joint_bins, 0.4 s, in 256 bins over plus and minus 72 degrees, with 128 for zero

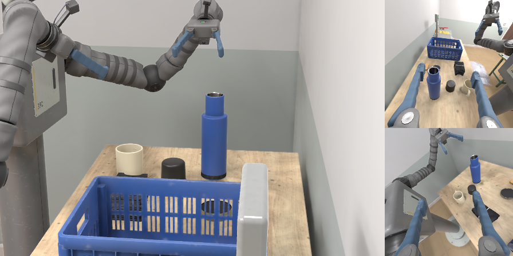R joints 54 60 9 131 -86 111 -16, 300 -206 1298, 20 83 -53, 89 -38 -27, 124. L joints 58 39 -14 96 -99 109 -71, 524 164 1257, 4 -94 -32, -100 -3 -4, 124. Camera 880 -1697 1656, -19 93 -32, 98 20 0

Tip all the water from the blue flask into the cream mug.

128 128 128 128 128 128 128 255 138 120 103 80 133 148 73 255
